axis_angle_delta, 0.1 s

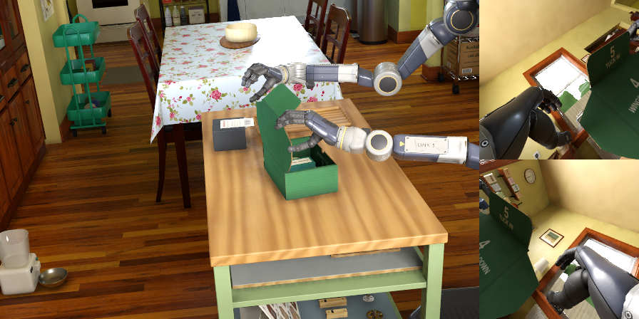R 753 -153 235, 71 54 -45, 23 42 88, 52, tips 15 13 125, 24 80 125, 6 80 125, -10 40 67, -21 39 60. L 672 239 232, 87 -22 -44, -37 28 -88, 52, tips 15 -13 125, 21 -81 125, 4 -80 125, -13 -81 122, -28 -83 109. Base. Camera 778 1797 866, 1 -91 -40, -100 2 -7

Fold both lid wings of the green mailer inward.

right position: 0.6 1.1 0.1; rotation: 0.04 -0.89 0.45 3.1; gripper: 5.3; thumb: 0.0 0.0 0.0; index: 0.0 0.0 0.0; middle: 0.0 0.0 0.0; ring: -0.1 0.0 -0.1; little: 0.0 -0.1 0.0
left position: 0.7 -0.9 0.1; rotation: 0.55 -0.79 -0.26 2.4; thumb: 0.0 0.0 0.0; index: 0.0 0.1 0.0; middle: 0.0 0.1 0.0; ring: 0.0 0.0 0.0; little: 0.0 0.0 0.0
base: 0.0 0.0 0.0
